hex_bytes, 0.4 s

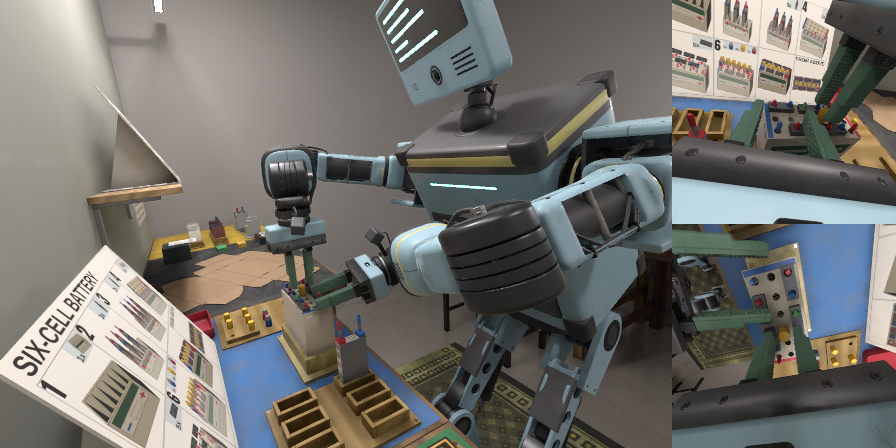R -96 250 620, -1 100 0, -90 0 -43, 23. L -57 264 571, -96 22 -19, -21 -3 98, 49. Base. Camera 408, -2 22 98, 100 10 0

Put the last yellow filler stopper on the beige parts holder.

8187ED836800800800C9F8008008008008008008CA800800800
